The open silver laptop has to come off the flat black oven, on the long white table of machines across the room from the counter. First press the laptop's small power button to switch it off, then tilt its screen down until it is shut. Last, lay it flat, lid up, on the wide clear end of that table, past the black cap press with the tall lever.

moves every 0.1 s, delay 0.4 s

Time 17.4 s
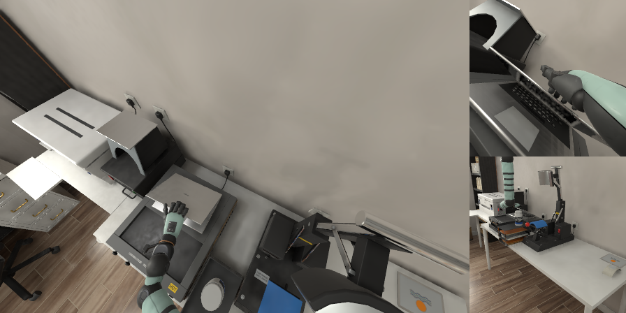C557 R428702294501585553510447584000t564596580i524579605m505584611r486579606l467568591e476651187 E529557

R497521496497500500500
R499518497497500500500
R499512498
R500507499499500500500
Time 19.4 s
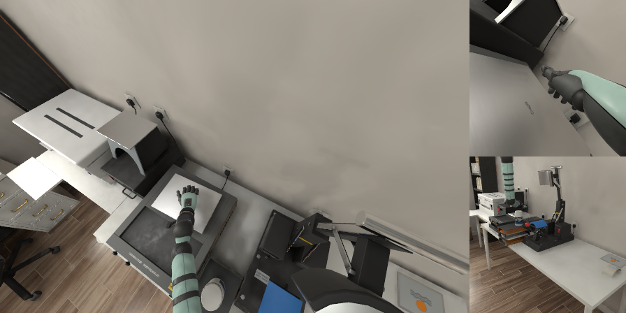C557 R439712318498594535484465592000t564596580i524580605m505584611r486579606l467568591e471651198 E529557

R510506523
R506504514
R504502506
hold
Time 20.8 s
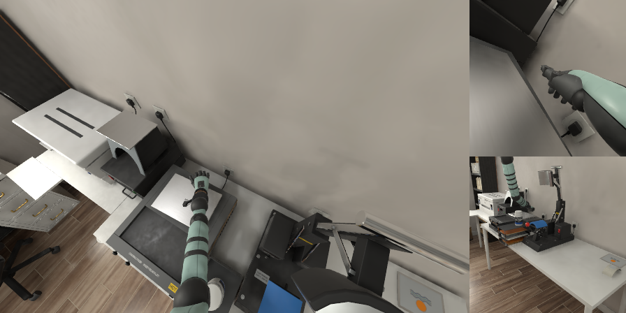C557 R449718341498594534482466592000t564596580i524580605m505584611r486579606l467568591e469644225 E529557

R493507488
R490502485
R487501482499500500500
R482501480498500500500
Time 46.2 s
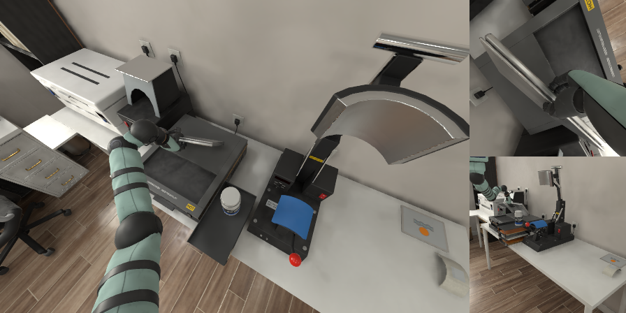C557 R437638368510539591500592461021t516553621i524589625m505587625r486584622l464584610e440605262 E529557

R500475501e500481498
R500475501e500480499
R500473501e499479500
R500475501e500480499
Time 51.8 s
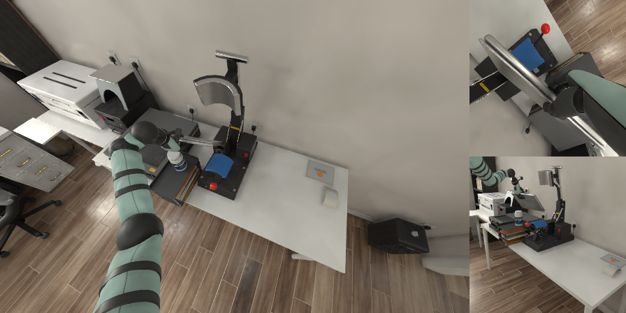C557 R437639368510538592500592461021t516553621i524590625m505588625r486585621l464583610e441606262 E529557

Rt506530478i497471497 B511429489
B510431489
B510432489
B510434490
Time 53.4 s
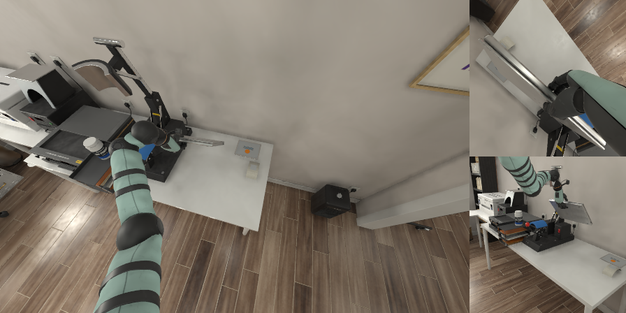C557 R437639368510538592500592461021t516553621i524590625m505588625r486585621l464583610e441606262 E529557

B502488498
B501493499
hold
hold
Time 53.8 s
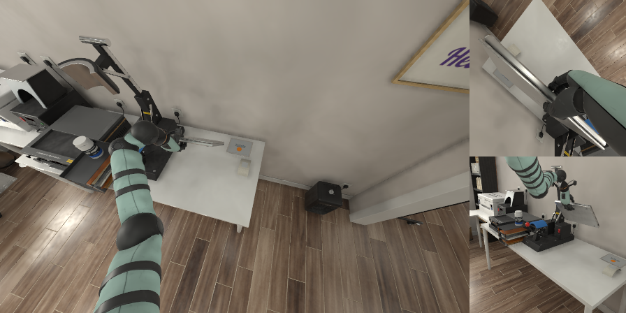C557 R437640368510539592500592461021t516553621i524590625m505588625r486585621l464583610e441606262 E529557

hold
R500498500
R500501500e499503501
R500505501e499507501
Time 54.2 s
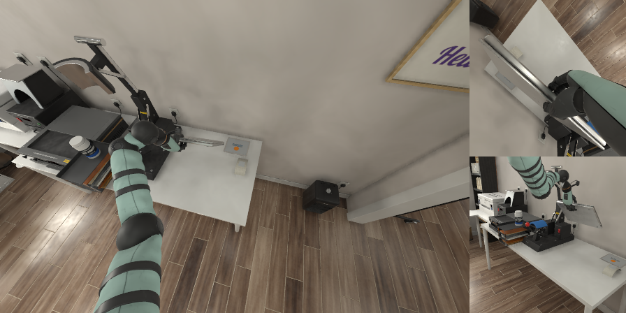C557 R437639368510538592500592461021t516553621i524590625m505588625r486585621l464583610e441606262 E529557

R499509501e499512501
R500513501e500517500
R500517501e500520499
R500520501e501522498
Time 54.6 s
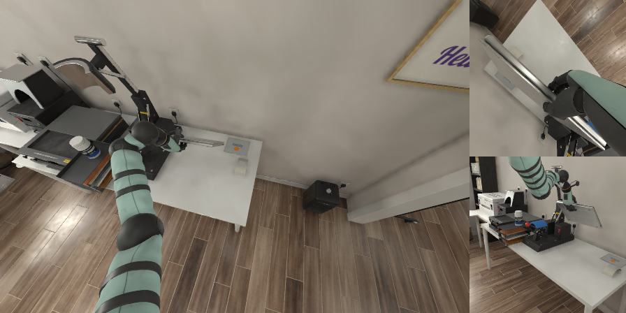C557 R437640368510539592500592461021t516553621i524590625m505588625r486585621l464583610e441607262 E529557

R499517501e500520499
R499514501e500518500
R499512501e499517500
R500512501e499517500
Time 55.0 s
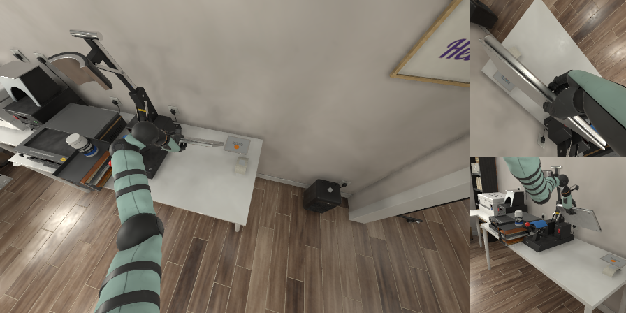C557 R437641368510539592500592461021t516553621i524590625m505588625r486585621l464583610e441607261 E529557

R500513501e499517500
R500511501e499516501
R500511501e499517501
R499515501e499519500
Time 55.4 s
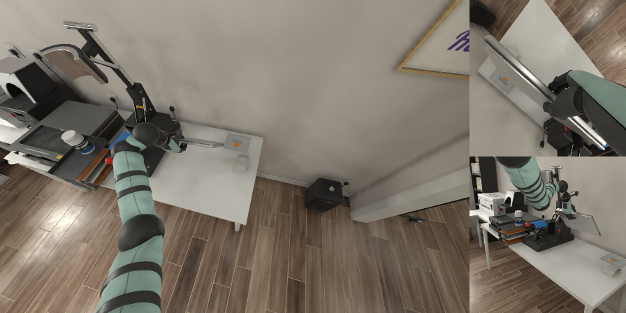C557 R437642368510539592500592461021t516553621i524590625m505588625r486585621l464583610e441608261 E529557

R499515501e499519500
R500514501e499518500
R499513501e500518500
R500513501e500518500
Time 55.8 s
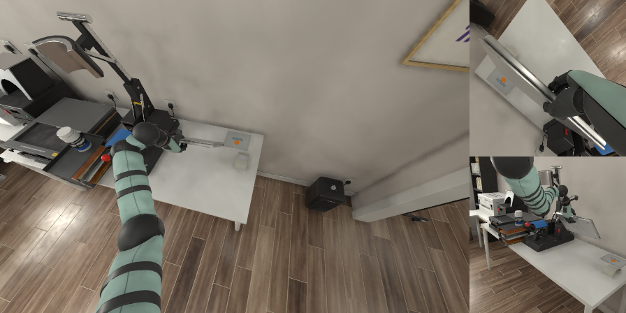C557 R437641368510539592500592461021t516553621i524590625m505588625r486585621l464583610e441607261 E529557

R500515501e500518500
R500514501t507532476m500484499e500517500
R499510501e499515501
R499511501e499516501
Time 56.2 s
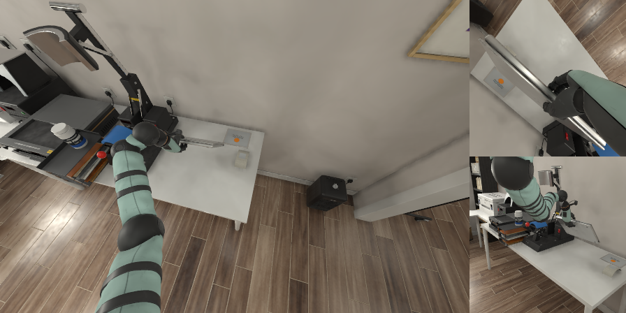C557 R437641368510539592500592461021t516553621i524590625m505588625r486585621l464583610e441607261 E529557

R499512502e499517501
R500515501e500519500
R500515501e500519500
R500513501e499518500
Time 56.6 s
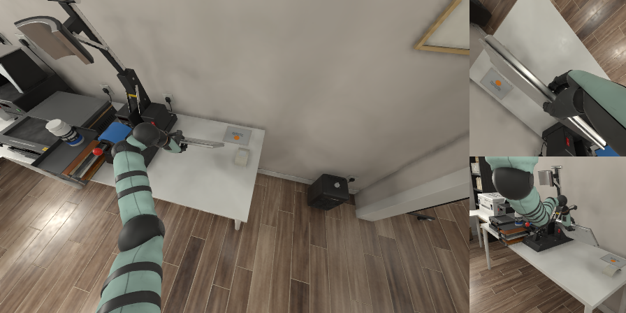C557 R437642368510539592500592461021t516553621i524590625m505588625r486585621l464583610e441607261 E529557

R499513501e499518500
R499514501e499518500
R500515501e500518500
R500513501e499517500
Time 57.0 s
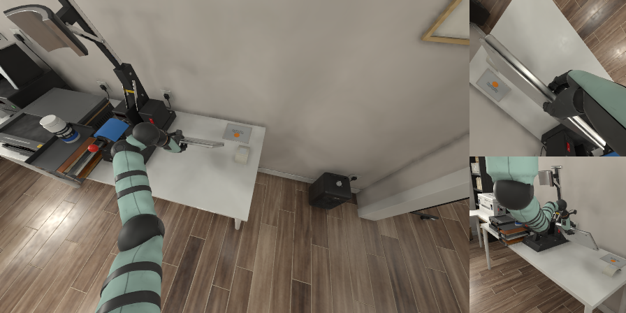C557 R437642368510539592500592461021t516553621i524590625m505588625r486585621l464583610e441607261 E529557

R500512501e499517501
R499513501e499518500
R499514501e499518500
R499514501e499518500
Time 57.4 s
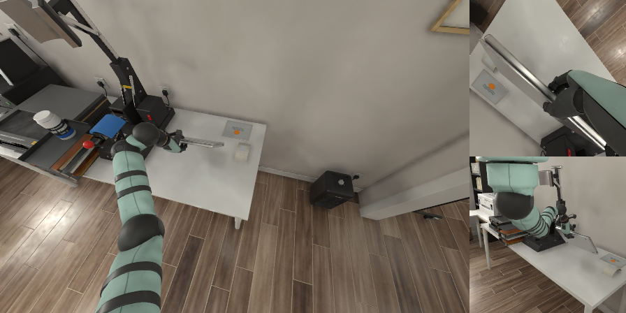C557 R437642368510539592500592461021t516553621i524590625m505588625r486585621l464583610e441607261 E529557

R500513502e499518500
R500514501e499518500
R500514501e499518500
R499514501e499518500
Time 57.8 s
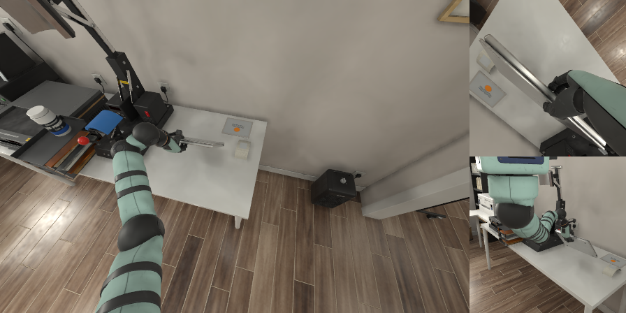C557 R437642368510539592500592461021t516553621i524590625m505588625r486585621l464583610e441607261 E529557

R499513501e499517501
R499512502e499517501
R500509501e498515502
R500506501e498512502
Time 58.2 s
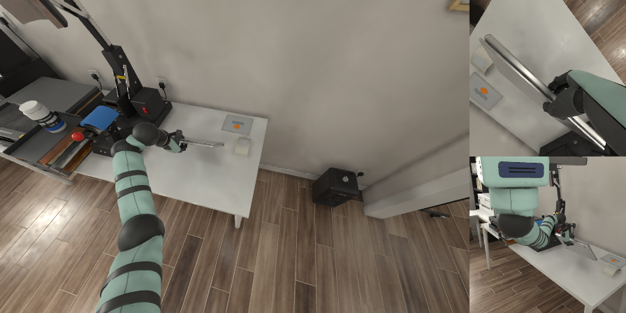C557 R437642368510539592500592461021t516553621i524590625m505588625r486585621l464583610e441607261 E529557

Re499509500
R499498502
hold
hold
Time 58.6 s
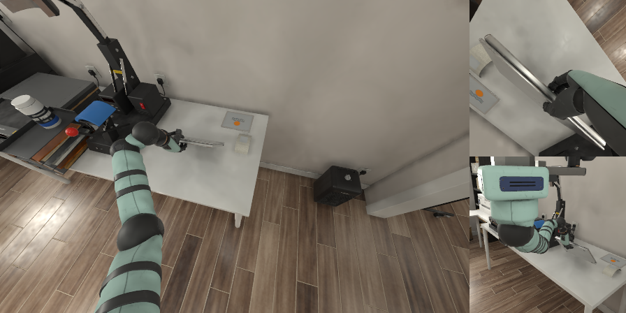C557 R437640368510539592500592461021t516553621i524590625m505588625r486585621l464583610e441607262 E529557

hold
R501498498
R502500495
R503504490
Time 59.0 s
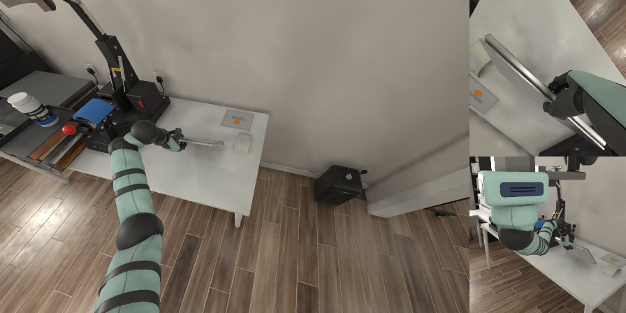C557 R437639368510538592500592461021t516553621i524590625m505588625r486585621l464583610e441606262 E529557

R504507487t507533475i497470497
R502510485
R500512485
R498513486
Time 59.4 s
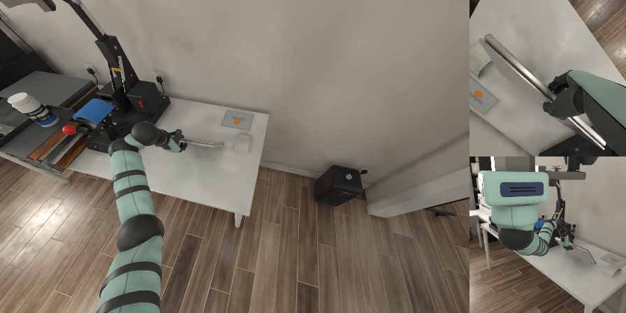C557 R438640366510538592500592462021t516553621i524590625m505588625r486585621l464583610e441608261 E529557

R497514488
R496516488
R496518487
R496521486
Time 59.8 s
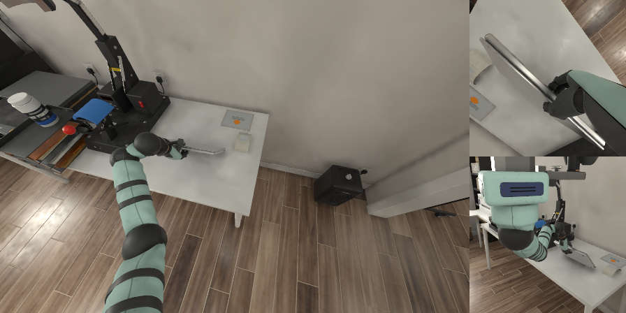C557 R439645360510538592500592461021t516554621i524590625m505588625r486585621l464583610e442614256 E529557

R497521487t507528478i496468496m500483497r501493499
R498520489
R498519490
R497520491
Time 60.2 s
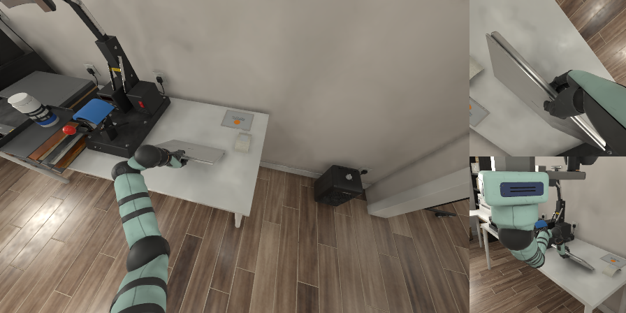C557 R437653354510537592499593463018t516556619i524590625m505589626r486585622l464583610e443622249 E529557

R498519492t506525481l500498500
R498517493
R498515494i497471496l501496501
R499511496
